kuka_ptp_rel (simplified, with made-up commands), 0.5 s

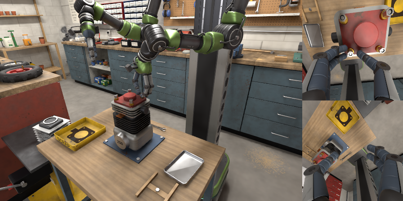R joints 23 15 107 41 -106 121, 535 -334 385, 0 0 -100, -59 -81 0, 70, tips 0 -45 145, 12 43 147, -12 43 146. L joints -27 13 87 37 -82 103, 510 -66 253, 12 -3 -99, -20 -98 1, 22, tips 0 19 145, 12 -21 146, -12 -21 147. Torso joints 830. Base. Camera 1027 395 549, -71 -56 -44, -61 79 -4

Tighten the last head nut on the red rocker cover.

R: GRIP(70.4)
L: PTP_REL {A1 0.78, A2 -0.41, A3 2.26, A4 -0.19, A5 -1.42, A6 1.30}
L: GRIP(42.9)
L: SET_thumb({thumb_x 0.0, thumb_y 13.9, thumb_z 0.0})
L: SET_index({index_x 0.0, index_y -5.7, index_z 0.0})
L: SET_middle({middle_x 0.0, middle_y -14.3, middle_z 0.0})
